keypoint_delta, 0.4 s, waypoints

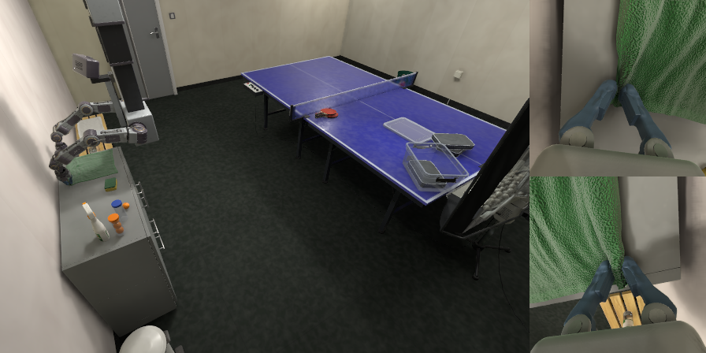R -1399 1210 1581, 9 98 -15, -87 0 -50, 4. L -1263 1210 1340, -9 98 16, 87 0 50, 4. Base. Camera 1227, 1 65 76, 100 -1 0

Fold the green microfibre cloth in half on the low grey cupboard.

R551434526505500501497500497 L552434526504500502496500497 B500500500
